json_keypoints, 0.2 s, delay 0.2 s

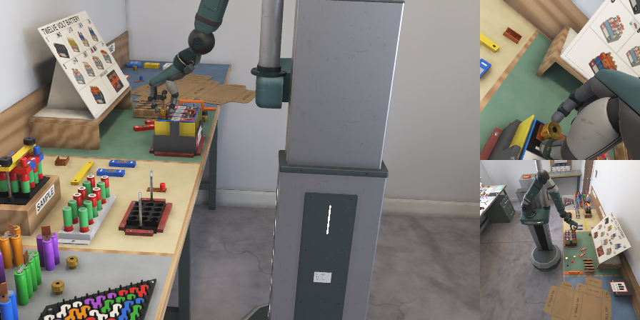R 144 477 954, 1 0 -100, 19 98 0, 14, tips 14 26 124, 17 65 125, 6 45 70. Base. Camera -1415 192 1431, 93 3 -37, 5 -100 4
{"arm": {"points": [143.0, 477.8, 1073.7, 140.8, 460.6, 953.8, 147.3, 494.2, 953.7], "thumb": [13.8, 26.0, 123.8], "index": [17.5, 65.2, 125.4], "middle": [6.2, 45.3, 70.1]}, "base": [0.0, 0.0, 0.000]}

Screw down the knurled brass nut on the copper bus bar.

{"arm": {"points": [142.5, 478.0, 1073.8, 142.1, 467.7, 953.8, 146.0, 487.3, 953.8], "thumb": [4.3, 37.8, 123.7], "index": [27.2, 53.7, 124.3], "middle": [6.2, 45.2, 69.2]}}
